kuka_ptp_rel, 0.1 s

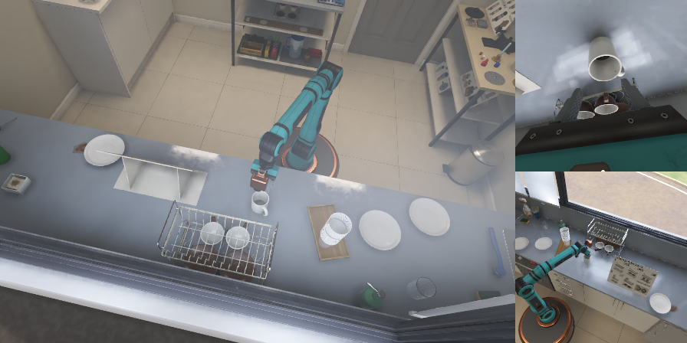R joints 17 -6 97 6 66 -16, 661 -162 168, 40 -3 -92, 5 100 -1, 70. Base. Camera 1276 -74 1329, -51 -9 -86, -27 96 6

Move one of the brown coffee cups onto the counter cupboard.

PTP_REL {A1 0.14, A2 0.91, A3 -0.42, A4 1.38, A5 -4.40, A6 -0.65}
